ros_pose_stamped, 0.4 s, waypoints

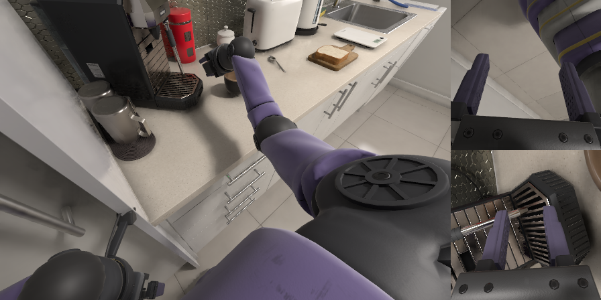R 559 -362 100, 85 -1 -53, -52 -15 -84, 32. L 198 68 -17, 0 0 -100, -67 -74 0, 68. Camera 99 -50 380, 47 -40 -79, -65 -76 0
right_pose: {position: {x: 0.5593, y: -0.3616, z: 0.1002}, orientation: {x: -0.663, y: 0.571, z: -0.370, w: 0.313}}
right_gripper: {position: 0.0324}
left_pose: {position: {x: 0.1984, y: 0.0684, z: -0.0172}, orientation: {x: 0.934, y: -0.358, z: -0.001, w: 0.001}}
left_gripper: {position: 0.0680}

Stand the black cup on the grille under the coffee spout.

right_pose: {position: {x: 0.5427, y: -0.3732, z: 0.1156}, orientation: {x: -0.750, y: 0.468, z: -0.391, w: 0.257}}
left_pose: {position: {x: 0.1985, y: 0.0684, z: -0.0172}, orientation: {x: 0.934, y: -0.358, z: -0.001, w: 0.001}}
